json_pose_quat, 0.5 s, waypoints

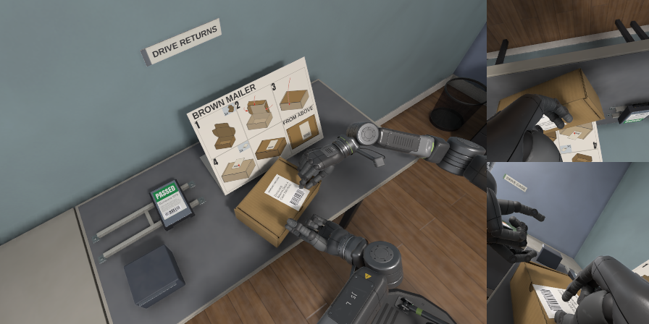R 601 -64 910, 15 63 -76, 38 68 63, 5, tips 15 32 124, 15 61 125, 6 43 74, -10 40 66, -22 39 60. L 556 80 960, 98 15 13, -16 29 94, 66, tips 15 -5 125, 24 -86 125, 6 -86 125, -10 -40 66, -21 -39 59. Base. Camera 435 330 1644, 41 -39 -82, -77 -64 -8
{"right": {"position": [0.601, -0.064, 0.910], "rotation": [0.006, 0.209, 0.916, 0.343], "gripper": 0.005, "thumb": [0.015, 0.032, 0.124], "index": [0.015, 0.061, 0.125], "middle": [0.006, 0.043, 0.074], "ring": [-0.010, 0.040, 0.066], "little": [-0.022, 0.039, 0.060]}, "left": {"position": [0.556, 0.080, 0.960], "rotation": [0.573, 0.348, 0.562, 0.484], "gripper": 0.066, "thumb": [0.015, -0.005, 0.125], "index": [0.024, -0.086, 0.125], "middle": [0.006, -0.086, 0.125], "ring": [-0.010, -0.040, 0.066], "little": [-0.021, -0.039, 0.059]}, "base": [0.000, 0.000, 0.000]}

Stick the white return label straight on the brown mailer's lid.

{"right": {"position": [0.601, -0.061, 0.908], "rotation": [0.005, 0.209, 0.915, 0.345], "gripper": 0.003, "thumb": [0.017, 0.034, 0.124], "index": [0.016, 0.062, 0.126], "little": [-0.021, 0.039, 0.060]}, "left": {"position": [0.550, 0.056, 0.956], "rotation": [0.627, 0.021, 0.729, 0.276], "gripper": 0.051, "thumb": [0.015, -0.012, 0.124], "index": [0.024, -0.077, 0.125], "middle": [0.006, -0.077, 0.125]}}
